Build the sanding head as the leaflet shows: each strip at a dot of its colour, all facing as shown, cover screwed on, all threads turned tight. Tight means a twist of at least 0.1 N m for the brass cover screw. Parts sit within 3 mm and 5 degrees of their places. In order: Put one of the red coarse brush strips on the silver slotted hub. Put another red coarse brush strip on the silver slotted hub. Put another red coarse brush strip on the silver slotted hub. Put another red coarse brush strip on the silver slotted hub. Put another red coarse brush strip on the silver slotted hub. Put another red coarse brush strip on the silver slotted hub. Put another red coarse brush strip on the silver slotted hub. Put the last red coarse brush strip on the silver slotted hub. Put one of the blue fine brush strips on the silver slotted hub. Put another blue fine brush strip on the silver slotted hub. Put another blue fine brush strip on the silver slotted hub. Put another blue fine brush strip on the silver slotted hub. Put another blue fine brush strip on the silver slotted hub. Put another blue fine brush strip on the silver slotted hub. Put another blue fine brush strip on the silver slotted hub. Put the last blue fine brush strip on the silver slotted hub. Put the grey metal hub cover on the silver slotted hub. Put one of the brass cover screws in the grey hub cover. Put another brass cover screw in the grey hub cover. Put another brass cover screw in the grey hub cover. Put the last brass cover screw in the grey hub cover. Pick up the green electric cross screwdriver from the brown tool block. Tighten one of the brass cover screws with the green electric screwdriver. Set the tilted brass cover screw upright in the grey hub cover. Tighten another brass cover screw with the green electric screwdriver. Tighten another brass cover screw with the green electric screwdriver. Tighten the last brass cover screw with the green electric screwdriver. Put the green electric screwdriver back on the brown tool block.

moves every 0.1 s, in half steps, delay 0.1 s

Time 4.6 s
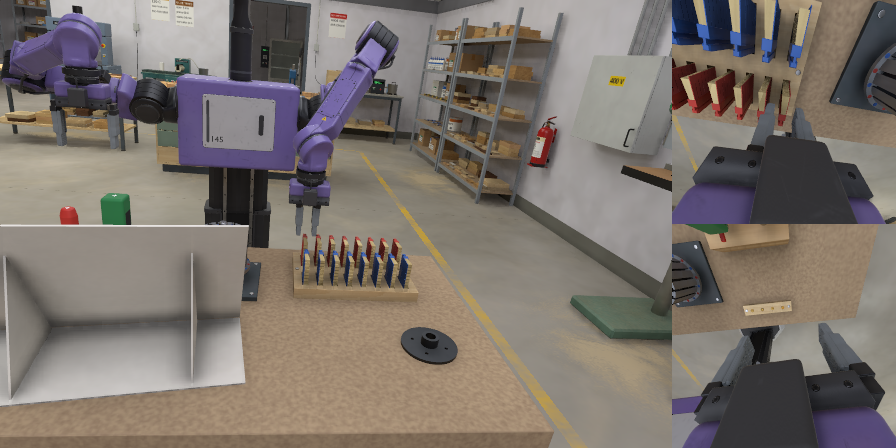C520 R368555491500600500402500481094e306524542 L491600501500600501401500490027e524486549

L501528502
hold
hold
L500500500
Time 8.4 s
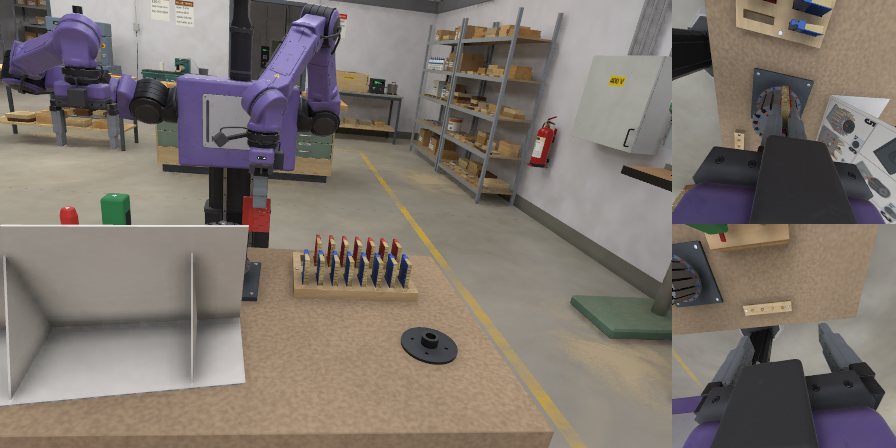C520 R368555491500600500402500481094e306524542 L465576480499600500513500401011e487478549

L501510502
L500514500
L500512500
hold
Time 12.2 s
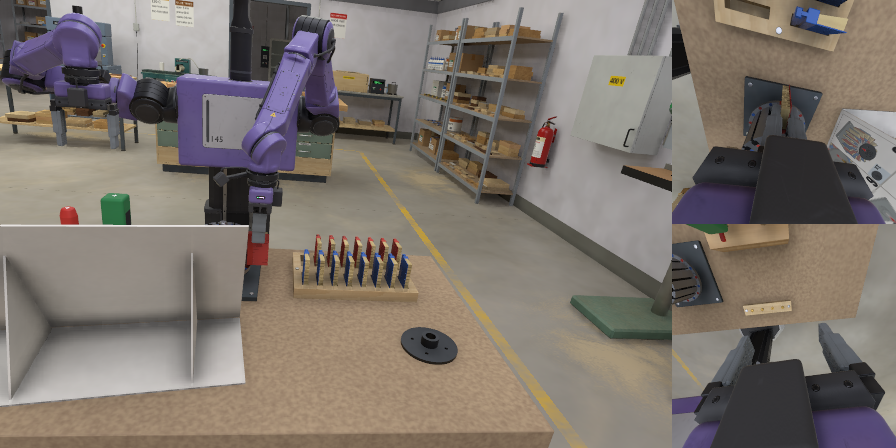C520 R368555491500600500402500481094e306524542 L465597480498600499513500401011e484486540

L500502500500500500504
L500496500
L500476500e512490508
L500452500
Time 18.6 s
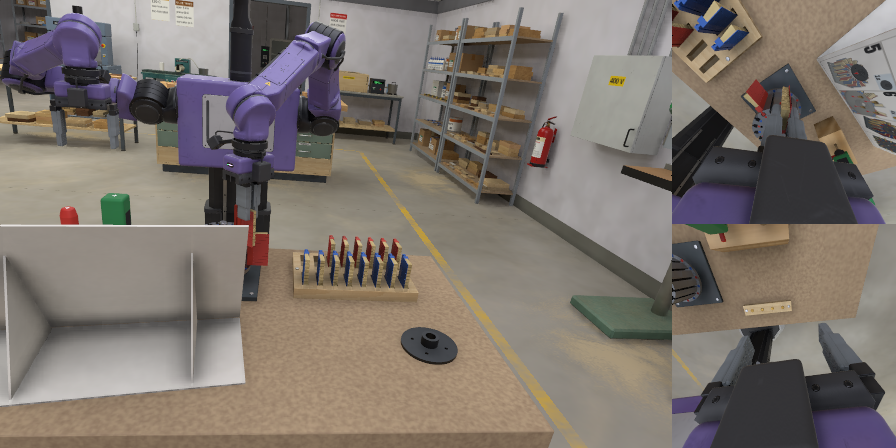C520 R368555491500600500402500481094e306524542 L461578465500600501439500421011e491490536

L500542500
L500570500
L500582500
L500580500
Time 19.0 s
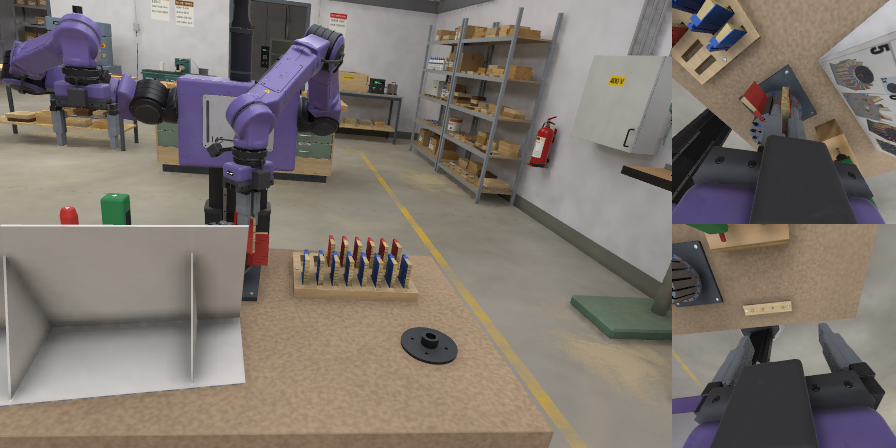C520 R368555491500600500402500481094e306524542 L461583465500600501439501421011e490492534

L501566502
L501546502
L501528502
hold
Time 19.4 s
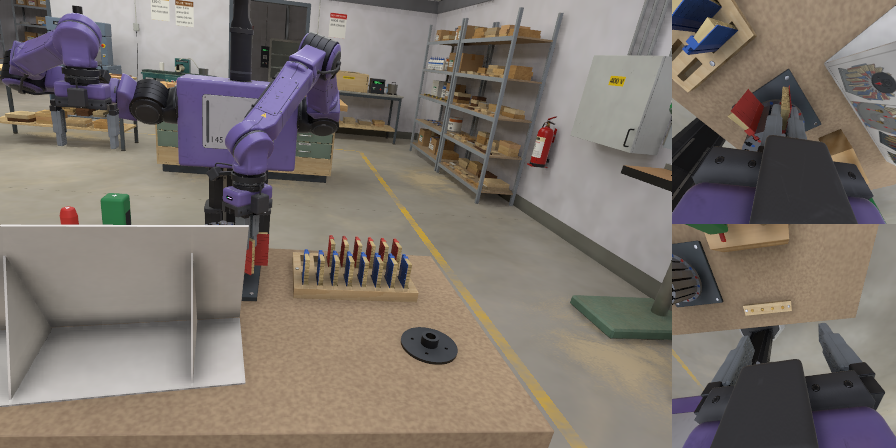C520 R368555491500600500402500481094e306524542 L461595465500600500439500421011e489496531

L500504500
hold
hold
L500500500500498500510
L500500500500498500504
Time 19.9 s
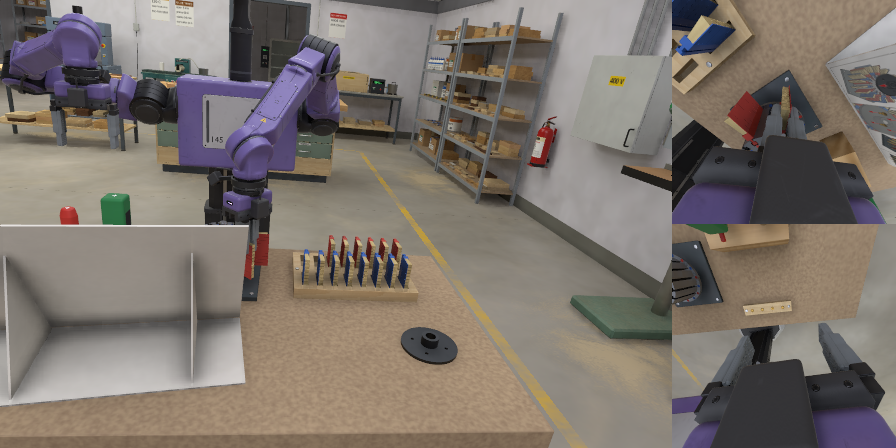C520 R368555491500600500402500481094e306524542 L461597465500600500439500421011e489497530

L500496500
L501478502
L501454502e512480512
L500432500
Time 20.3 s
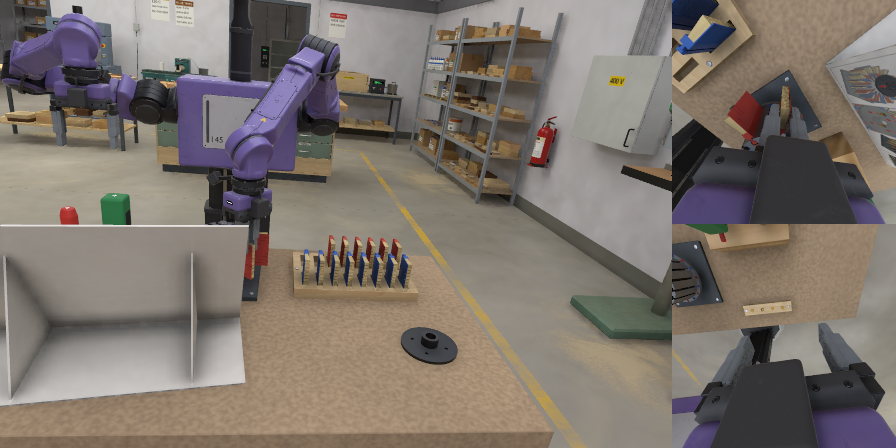C520 R368555491500600500402500481094e306524542 L461596465500600500440500420015e489497531

L503424501500502500500
L514440511500508500500
L532462527500516500500
L564484550500532500500
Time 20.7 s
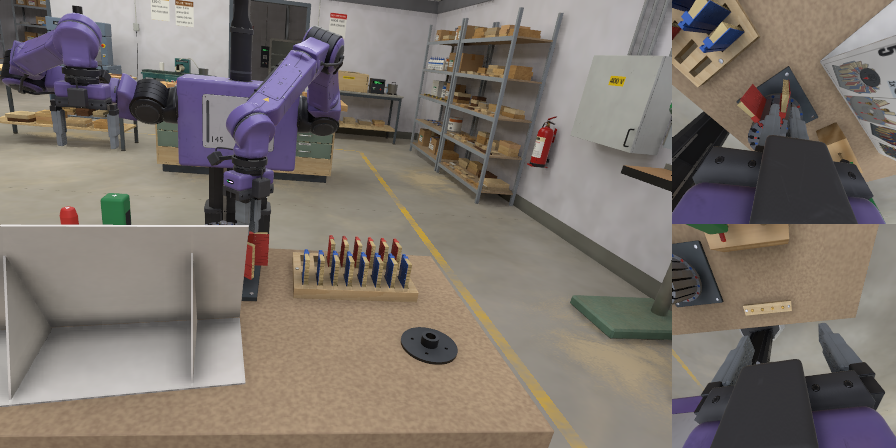C520 R368555491500600500402500481094e306524542 L461585466500600500439500421015e491492534

L594494571500546500512
L621498592501558502500e613456565
L635498603503566501500e630464577
L640500610503570501500e636476587
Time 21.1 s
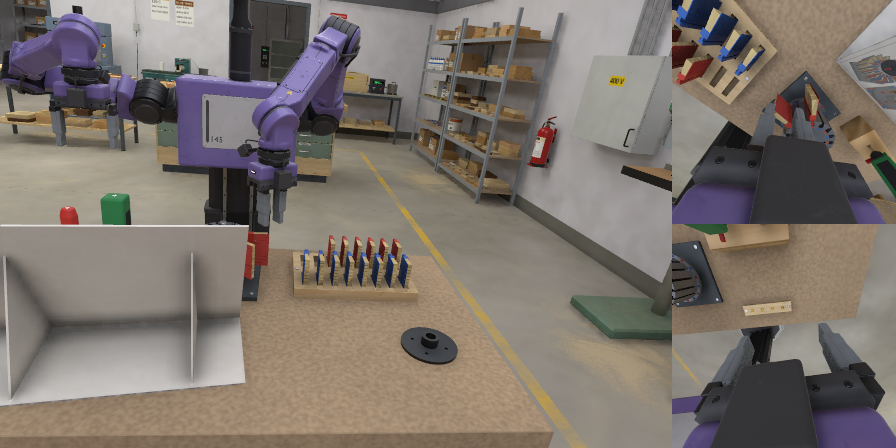C520 R368555491500600500402500481094e306524542 L475583476500600500422500437027e503484542

L637506609502570499500e631488594
L623522600502562499500e615502584
L603542585502552499500e595516564
L575572563502538499500e564528524
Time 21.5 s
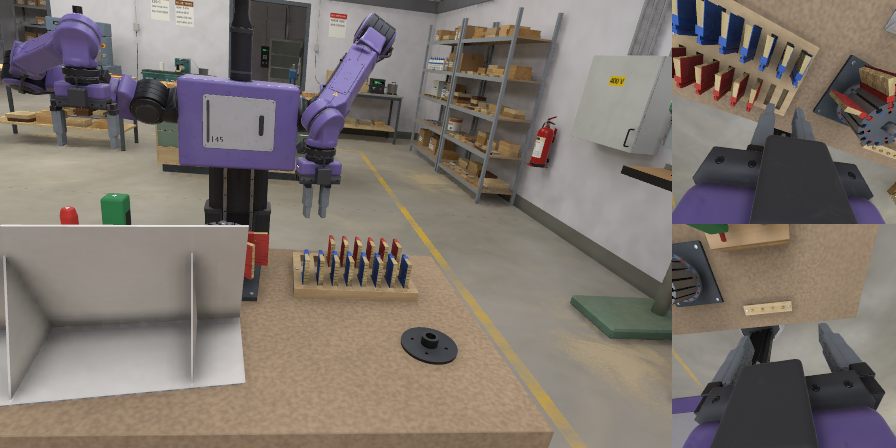C520 R369555491500600500402500481094e306524542 L497584493499600500404499471027e525481557

L549594539502526499500e538534487
L527602521e515536460
L510592508e500532452
L503570503e494526459
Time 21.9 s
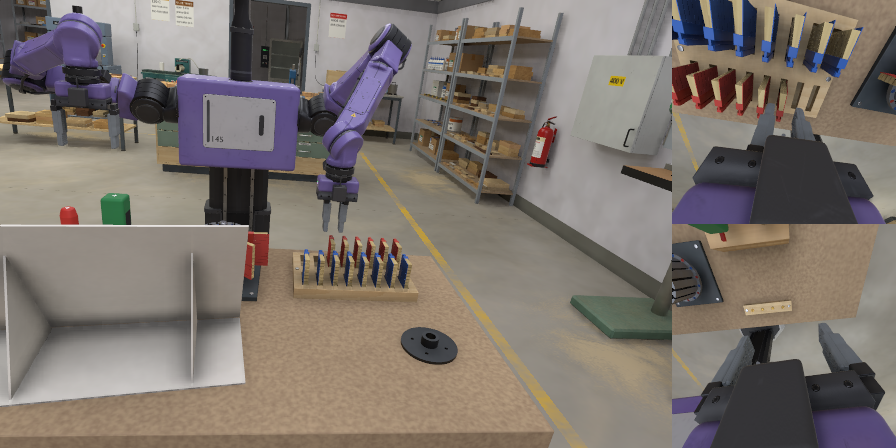C520 R369555491500600500402500481094e306524542 L508597502499600501401499489027e534486558

L501546502e493518470
L501524502e497510484
hold
L500502500
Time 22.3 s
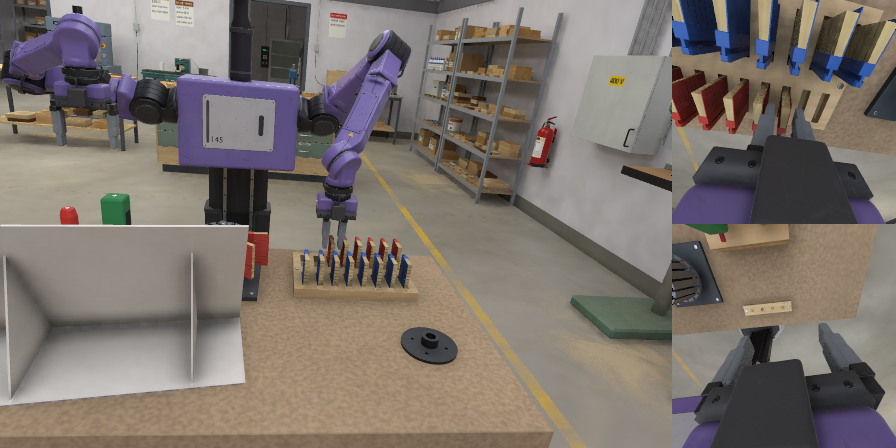C520 R368555491500600500402500481094e306524542 L508607502500600501401500490027e533490553

hold
hold
L500500500500500500473
hold
hold
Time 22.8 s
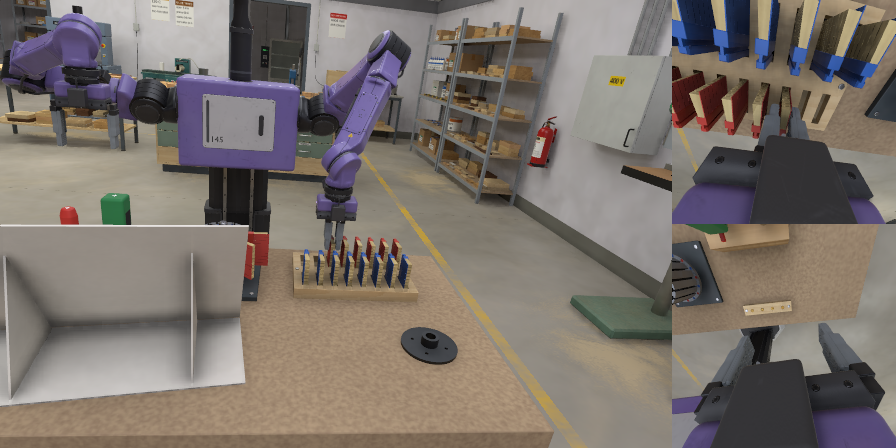C520 R368555491500600500402500481094e306524542 L508607502500600501401500490011e533490552

hold
L500486500
L500462500
L499420498
L497374499e508460575
